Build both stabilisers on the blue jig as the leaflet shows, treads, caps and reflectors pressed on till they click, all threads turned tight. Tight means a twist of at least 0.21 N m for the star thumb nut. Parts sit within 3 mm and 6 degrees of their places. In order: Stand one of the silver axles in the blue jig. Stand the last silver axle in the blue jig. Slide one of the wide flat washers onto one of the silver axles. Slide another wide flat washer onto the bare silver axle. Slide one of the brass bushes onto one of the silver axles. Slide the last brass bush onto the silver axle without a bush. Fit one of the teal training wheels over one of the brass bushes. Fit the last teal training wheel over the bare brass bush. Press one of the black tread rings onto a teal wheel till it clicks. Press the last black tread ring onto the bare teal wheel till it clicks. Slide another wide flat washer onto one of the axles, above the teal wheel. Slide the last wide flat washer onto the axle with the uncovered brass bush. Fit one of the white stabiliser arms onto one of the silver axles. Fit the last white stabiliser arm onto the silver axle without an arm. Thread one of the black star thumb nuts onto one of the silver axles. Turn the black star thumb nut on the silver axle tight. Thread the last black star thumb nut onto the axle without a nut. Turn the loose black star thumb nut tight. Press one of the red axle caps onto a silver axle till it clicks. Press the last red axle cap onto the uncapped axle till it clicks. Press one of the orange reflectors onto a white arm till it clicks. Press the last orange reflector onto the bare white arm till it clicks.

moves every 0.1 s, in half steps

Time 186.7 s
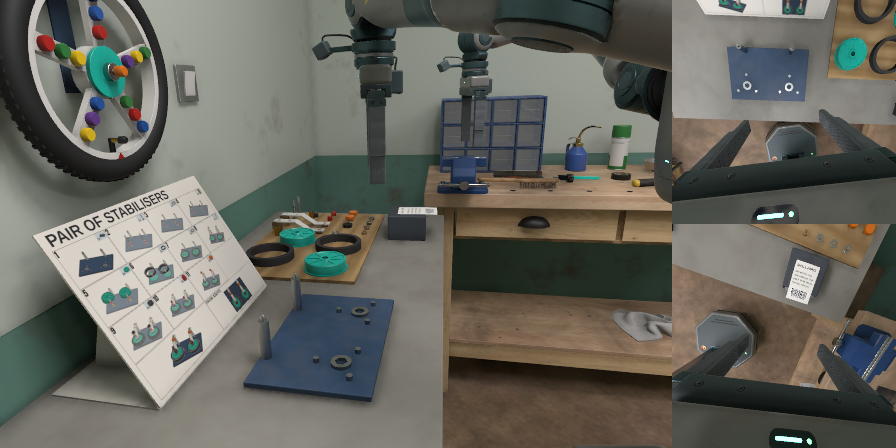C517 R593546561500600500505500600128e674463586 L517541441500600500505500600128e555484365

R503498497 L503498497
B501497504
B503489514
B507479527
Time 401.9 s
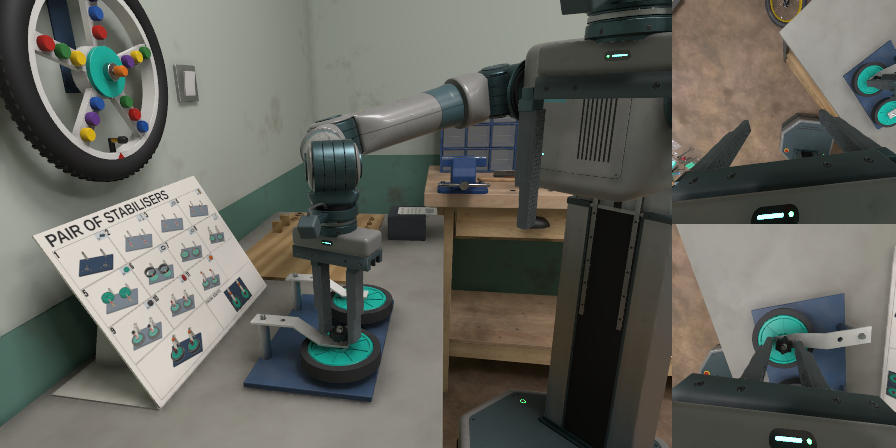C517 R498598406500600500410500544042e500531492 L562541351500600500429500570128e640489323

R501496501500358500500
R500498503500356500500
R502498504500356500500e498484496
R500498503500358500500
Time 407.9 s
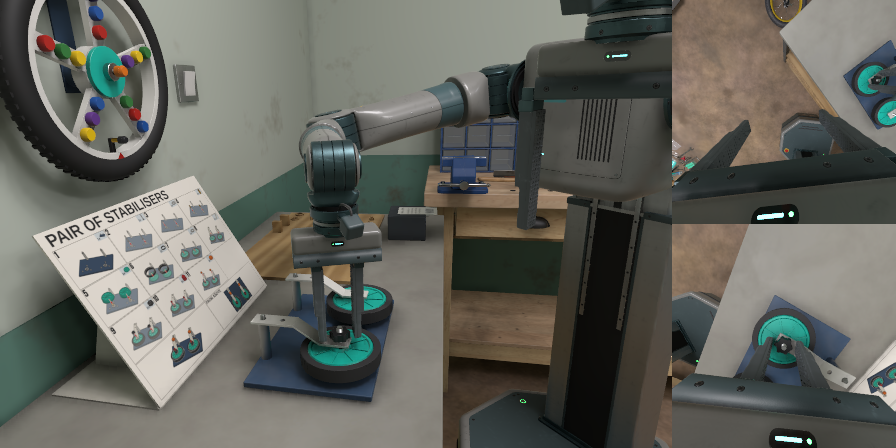C517 R498598406500600500401500488043e500528491 L562541351500600500429500570128e641489323

R501498501500358500500
R500496503500358500500e500486494
R500498503500356500500
R502498504500368500500
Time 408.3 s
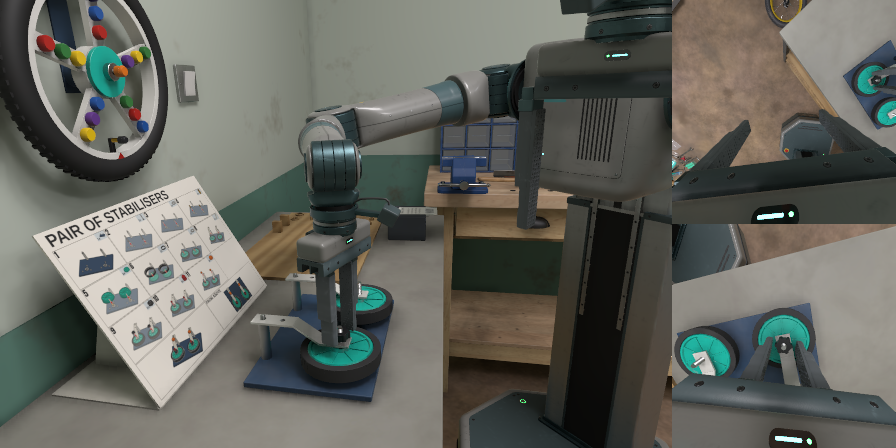C517 R498598406500600501453500412043e500526491 L562541351500600500429500570128e640489323

R503498503499392499500
R501498501499424499500
R500498503500458500500
R500498503500484500460
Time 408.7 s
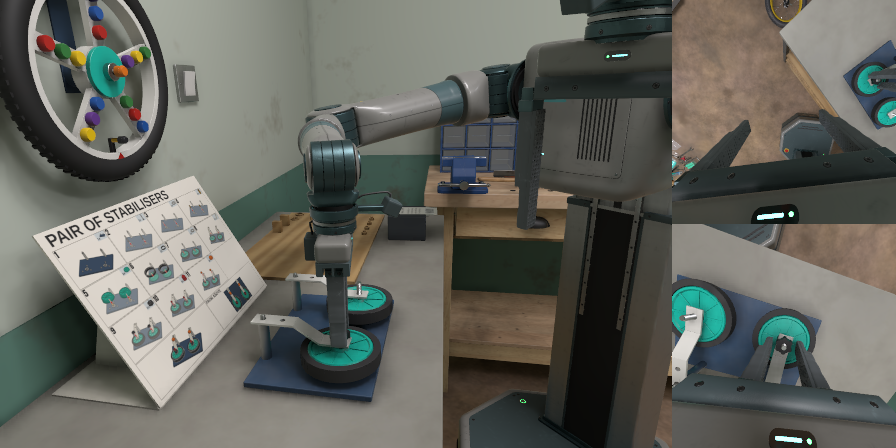C517 R498598406500600500493500400040e500526491 L562541351500600500429500570128e640489323

R500498503500496500460
R500498503500500500490
R500498503499500501490
R501498501499518501490
R501498501499562501500e501500496
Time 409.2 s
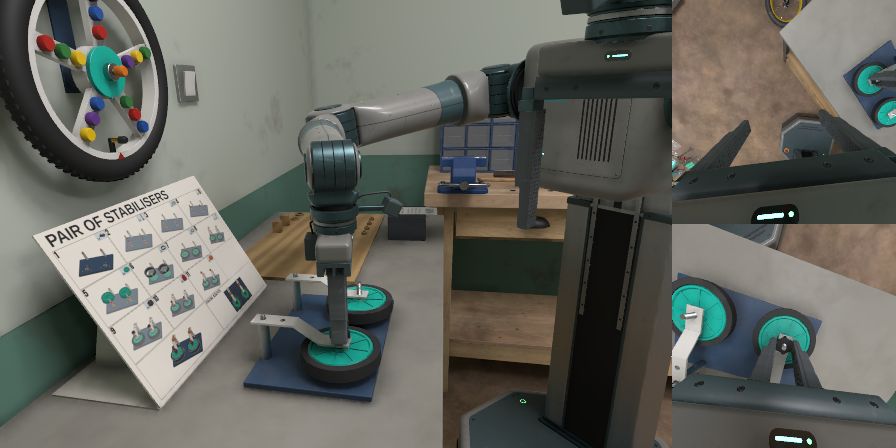C517 R499598406500600500494500400029e500526492 L562541350500600500429500570128e641489323

R501498501500604500500
R500498503500630500500
R500498503500640500500
R500498503499642501500e503512500
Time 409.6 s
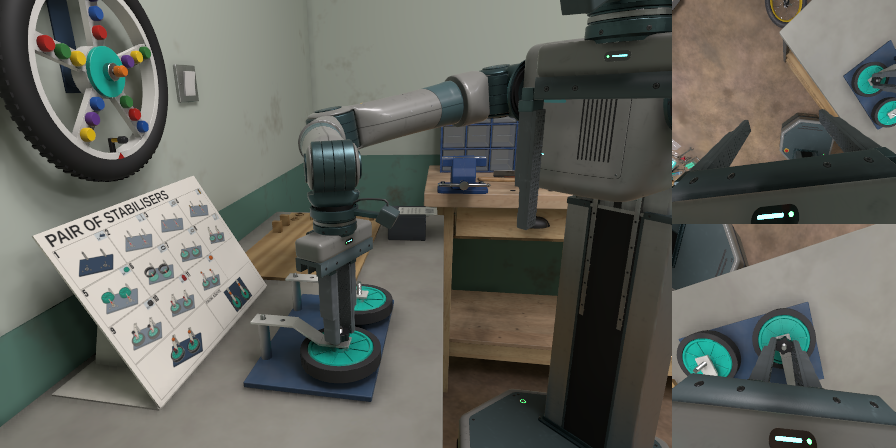C517 R499598406500600500431500428029e500527491 L562541350500600500429500570128e641489323

R500498503499642501500
R500498503500642500500
R500498503500644500500
R500498503500644500500e504512496
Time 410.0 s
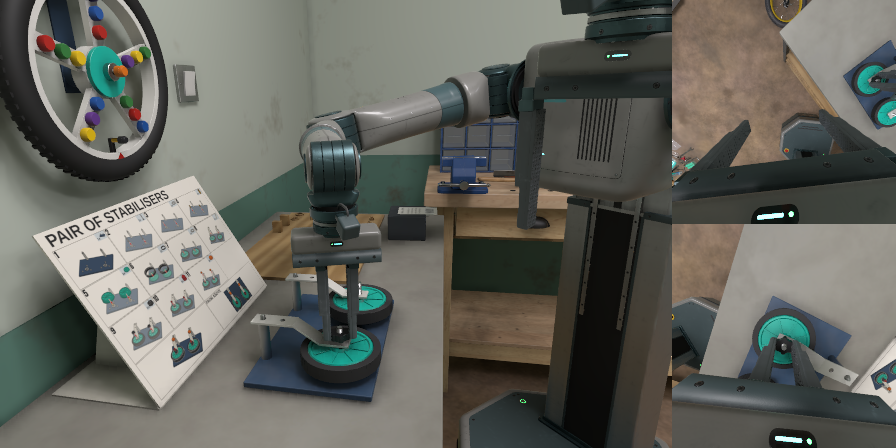C517 R498598406500600500400500504029e500529492 L562541351500600500429500570128e641489323

R500498503500644500500
R500498503500642500500
R500498503500642500500
R503498503500642500500e506516497
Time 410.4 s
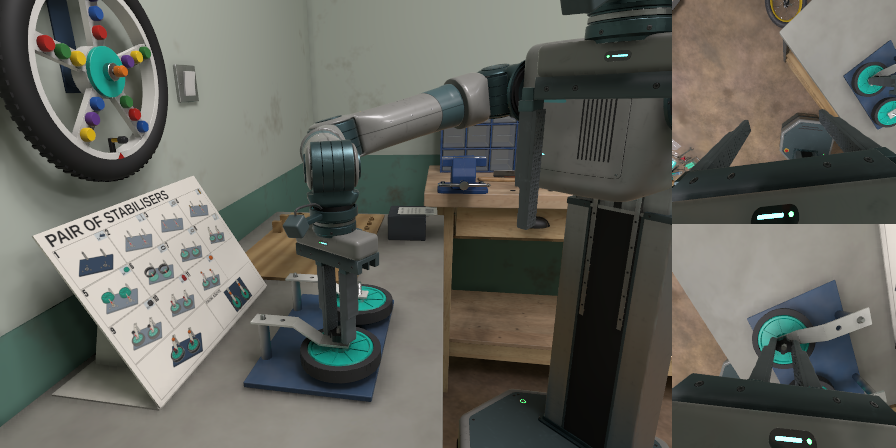C517 R498598406500600500429500570029e501532492 L562541350500600500429500570128e641489323

R503498503500644500500
R503498503500644500500
R503498503500644500500
R501498501500642500500e508520494
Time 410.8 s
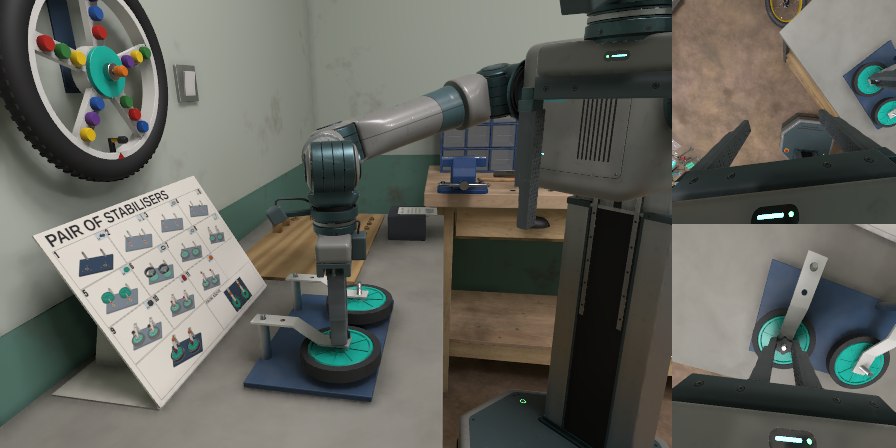C517 R498598406500600500517500599029e502535491 L562541351500600500429500570128e641489323

R500498503500642500500
R500498503500630500500
R502498504500606500500
R503498503499572501500
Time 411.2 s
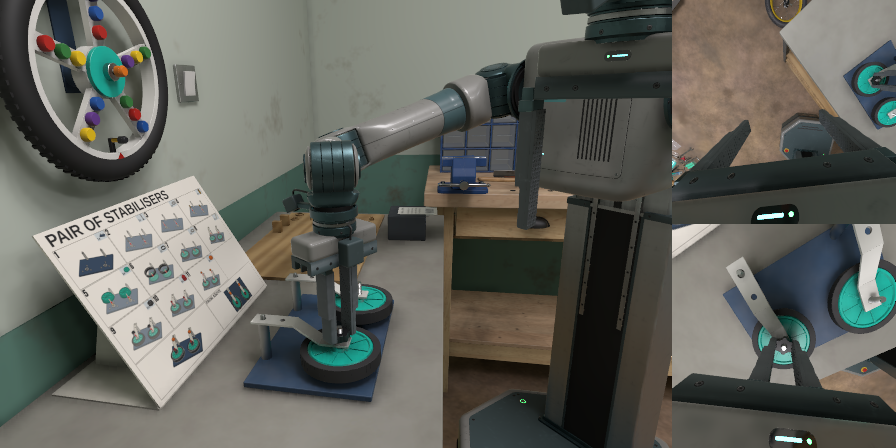C517 R498598406500600500581500559029e503539491 L562541350500600500429500570128e641489323

R503498503499538501500
hold
hold
hold
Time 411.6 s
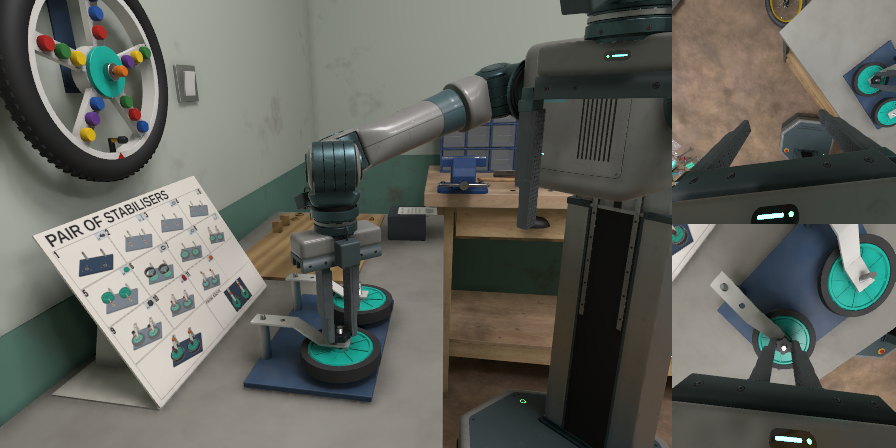C517 R498598406499600500589501545029e503540491 L562541351500600500429500570128e641489323

hold
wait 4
R501498501500500500514
hold
hold
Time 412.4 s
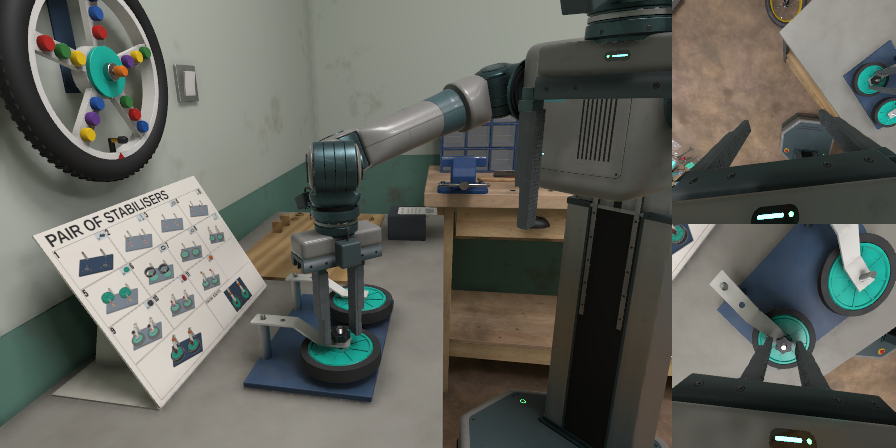C517 R499598406499600500589501545043e503540491 L562541351500600500429500570128e641489323

hold
R500498503499480499500
R500498503499436499500e494484500
R500498503500392500500
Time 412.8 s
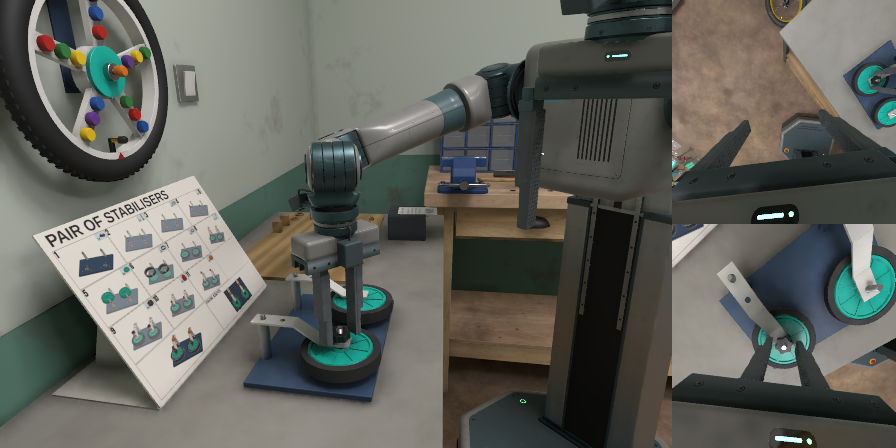C517 R499598406500600500583500556043e503539491 L562541350500600500429500570128e641489323

R500496503500368500500
R503496503501360499500
R500498503500358500500e496478496
R500498503500358500500
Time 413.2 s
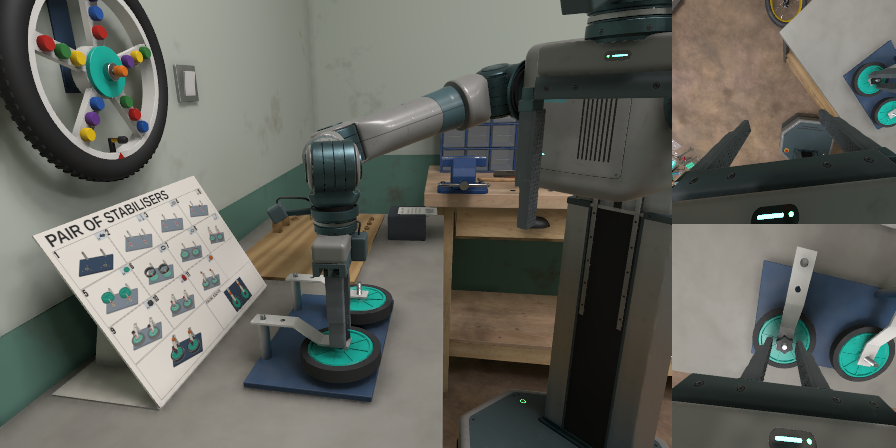C517 R499598406500600500507500600043e502535491 L562541350500600500429500570128e641489323

R500498503500358500500
R502498504500358500500
R500498503500356500500e497480497
R500498503500356500500
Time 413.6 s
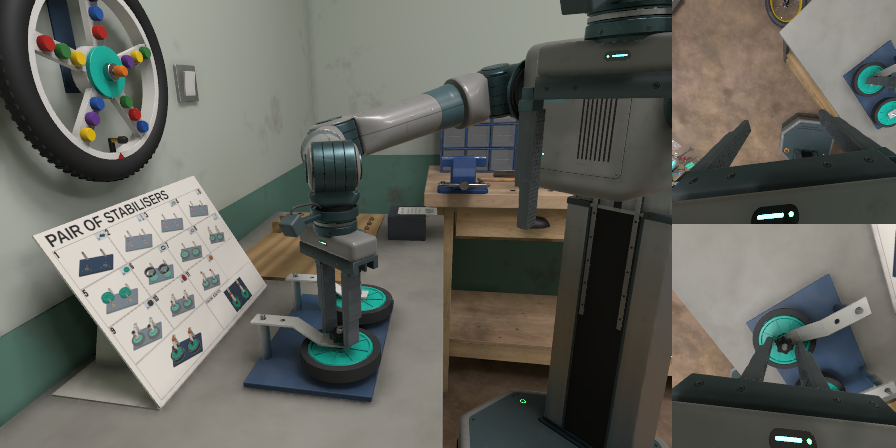C517 R499598406500600500429500571043e501532492 L562541351500600500429500570128e640489323

R500498503500358500500
R501498501500358500500
R500498503500358500500
R500498503500358500500e498484496
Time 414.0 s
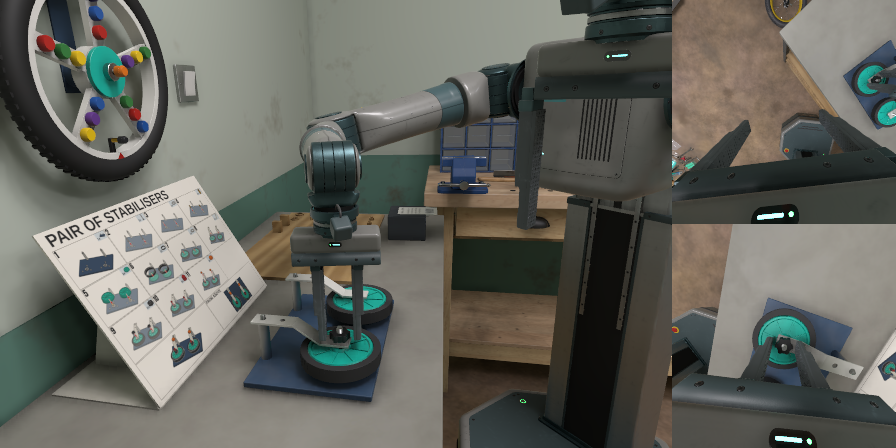C517 R499598406500600500400500494043e500529492 L562541351500600500429500570128e641489323

R503498503500358500500
R502498504500356500500
R500496503500356500500
R500496503500356500500e500486494
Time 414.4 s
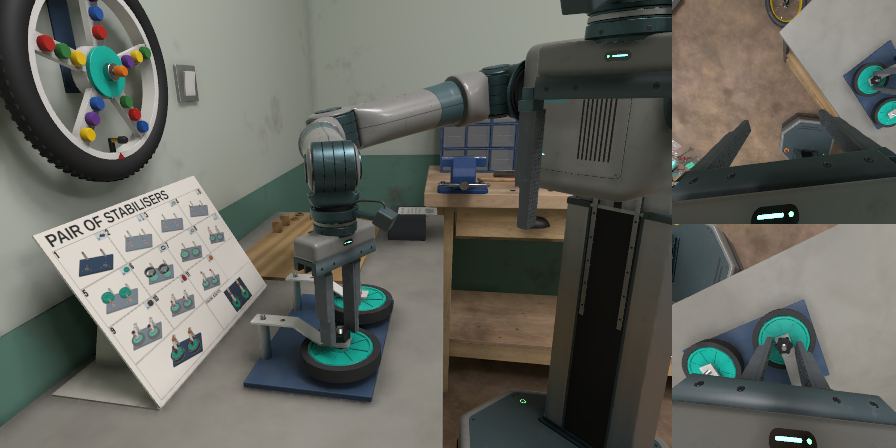C517 R499598406500600500439500421043e500527491 L562541351500600500429500570128e641489323

R501498501500372500500
R501498501500398500500
R501498501500432500500
hold
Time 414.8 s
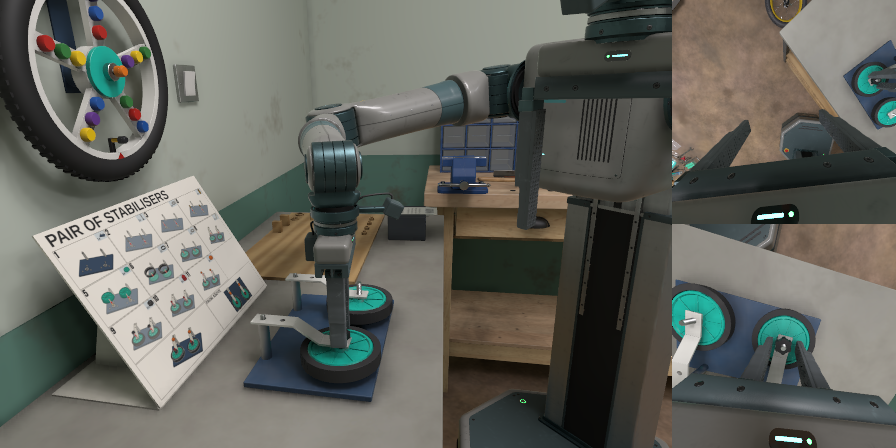C517 R499598406500600501491501400043e500525491 L562541350500600500429500570128e641490323

R500498503500486500460
R500498503500498500460
R500498503500500500460
hold
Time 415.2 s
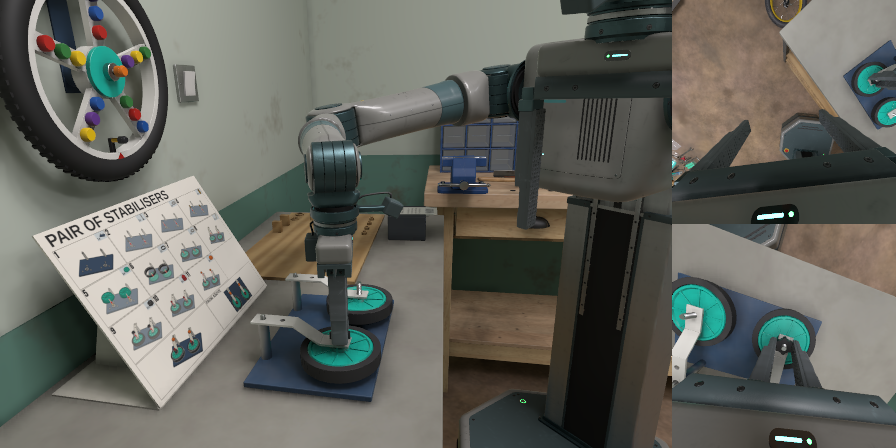C517 R499598406500600501494501400028e500525491 L562541351500600500429500570128e640489323

R500498503497526500500
R500498503499570501500
R500498503499612501500e503510497
R500498503500634500500
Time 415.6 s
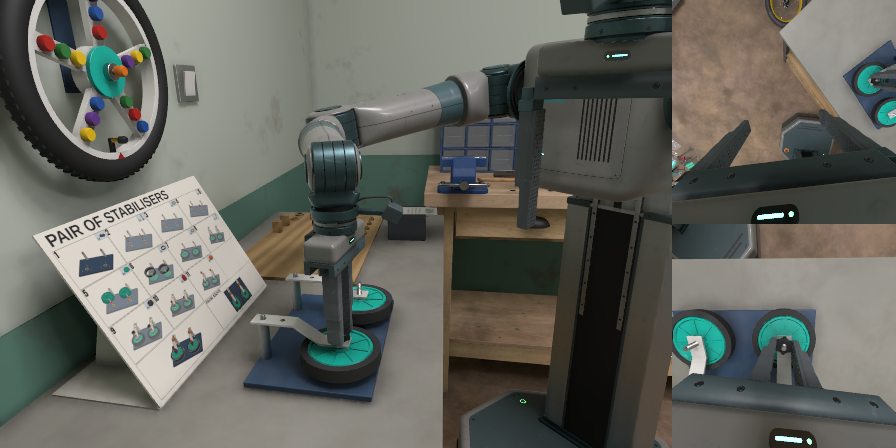C517 R499598406500600500453500412028e500526491 L562541351500600500429500570128e641489323

R500498503500640500500e503508500
R500498503500642500500
R503498503500642500500
R503498503500644500500
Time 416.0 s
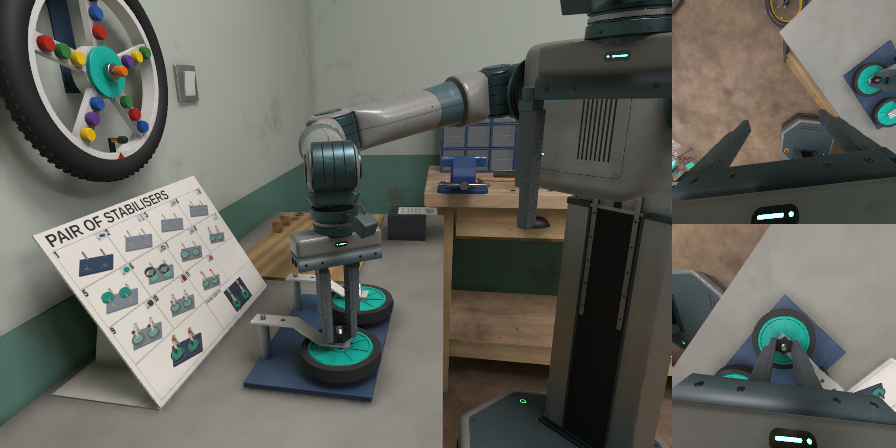C517 R498598406500600500406500466028e500528491 L562541350500600500429500570128e641489323

R503498503500644500500e504512496
R503498503500642500500
R503498503500642500500
R503498503499642499500
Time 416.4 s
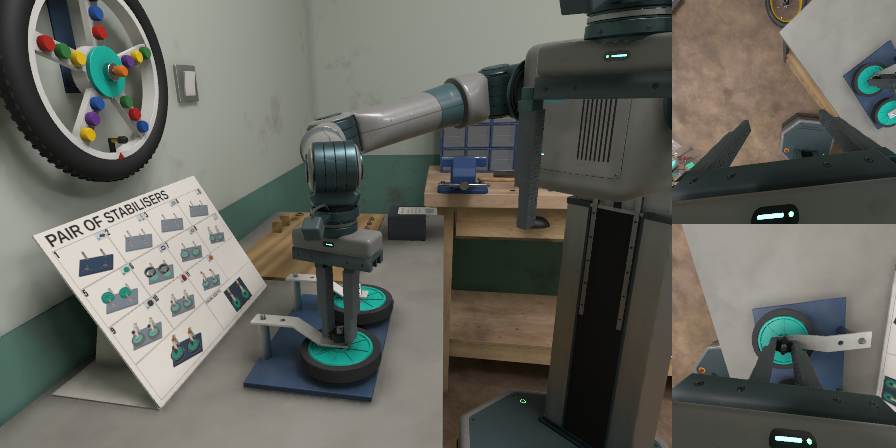C517 R498598406499600500418499557028e500530491 L562541351500600500429500570128e640489323

R503498503499644499500
R503498503499644499500e506518497
R503498503499644499500
R503498503499642499500
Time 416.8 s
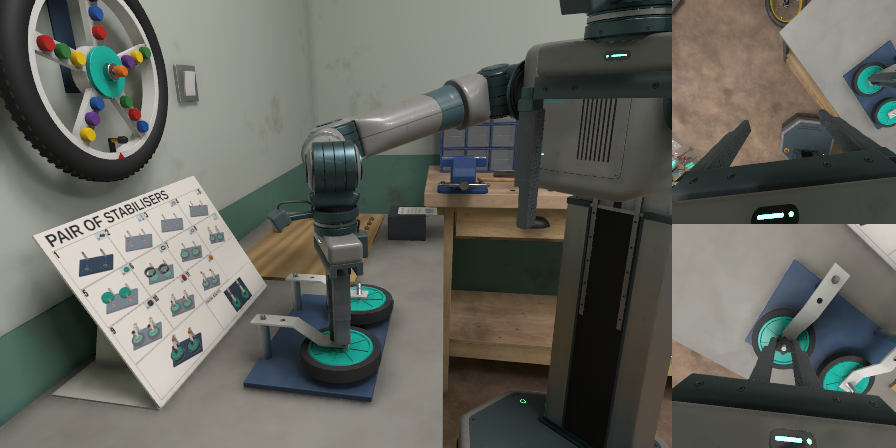C517 R498598406499600500489499599028e501533491 L562541351500600500429500570128e641489323

R504498501499642499500e507520495
R504498501499642499500
R504498501499642499500
R503498500499626499500
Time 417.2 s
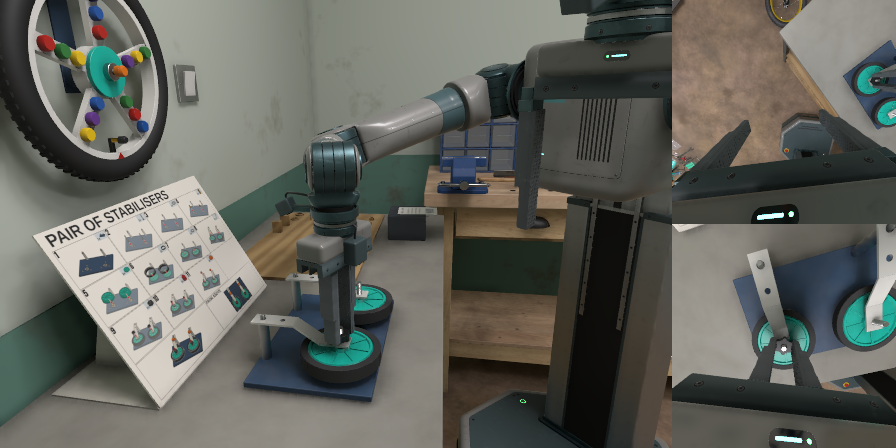C517 R498598406499600501559500581028e502537491 L562541351500600500429500570128e641489323

R503498500499600499500e507514495
R503498500499564499500
R503498500497534500500
hold
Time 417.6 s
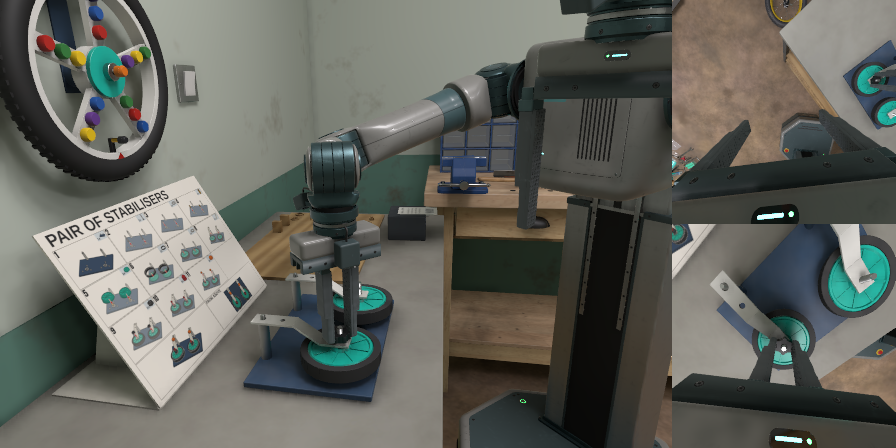C517 R498598406500600501589500545028e503539491 L562541351500600500429500570128e641489323

hold
hold
R503498500499498499514
hold
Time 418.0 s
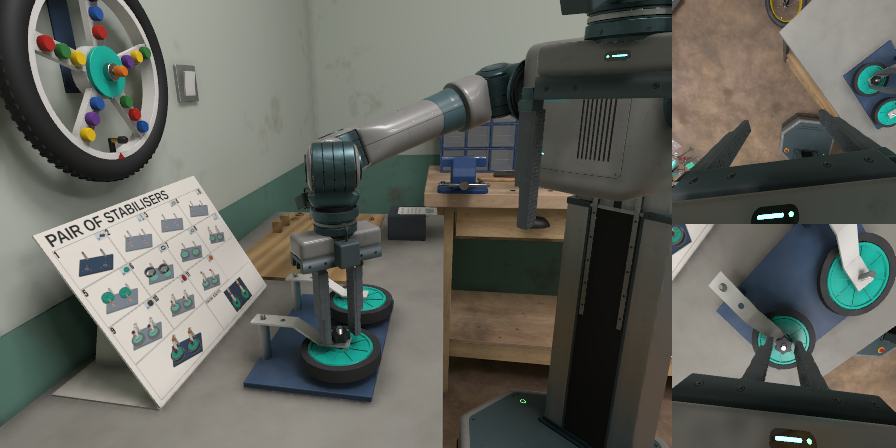C517 R499598406500600500590500544040e503539491 L562541351500600500429500570128e641489323

R501498501
R500498503500470500500
R500498503500424500500
R500498503500384500500
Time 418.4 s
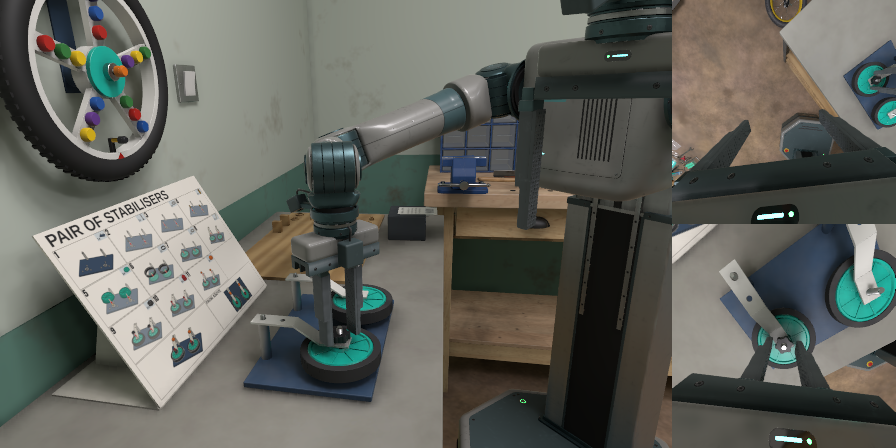C517 R499598406500600500575500566042e503538491 L562541351500600500429500570128e641489323

R500498503500366500500e494478497
R500498503500360500500
R500496503500358500500
R501496501499358499500
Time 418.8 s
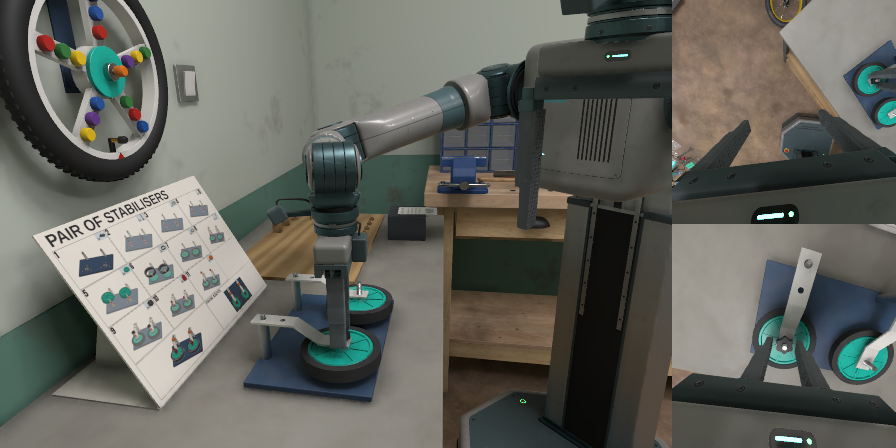C517 R499598406500600500503500600042e502535491 L562541350500600500429500570128e640489323

R502498504500358500500e496480499
R502498504500358500500
R500498503500356500500
R500498503500356500500
